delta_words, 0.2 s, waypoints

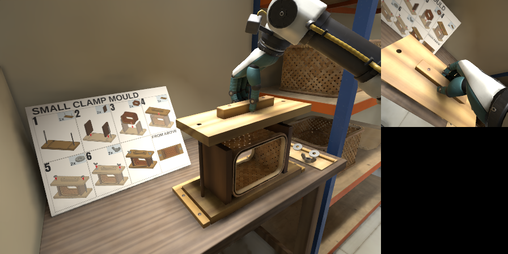R 139 138 497, 5 100 -8, -60 9 79, 22, tips 17 31 127, 24 69 125, 4 67 125, -12 66 122, -28 86 109. Base. Camera 379, -2 36 93, 100 6 0

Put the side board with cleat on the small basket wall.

R right 1 down 5 tipaway 0 close 15t500533487i498485496m501486494r500496499l500500500 B500500500
